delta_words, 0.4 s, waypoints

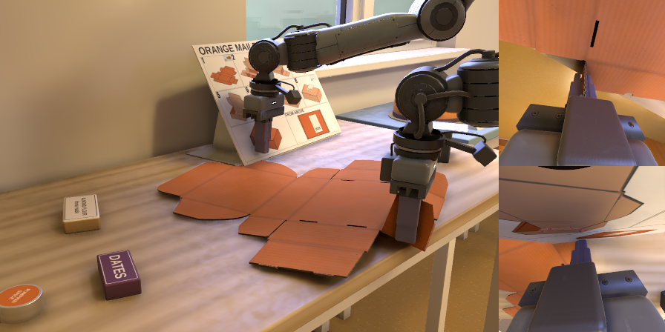R 28 311 1125, -4 100 2, 60 1 80, 0. L 235 325 695, -2 100 1, 45 0 89, 7. Base. Camera 1133, 0 30 95, 100 0 0

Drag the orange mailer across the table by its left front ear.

R left 8 down 5 away 14 tipaway 1 cw 1 tipleft 2 open 1 L right 12 down 5 away 1 tipright 1 close 7 B500500500
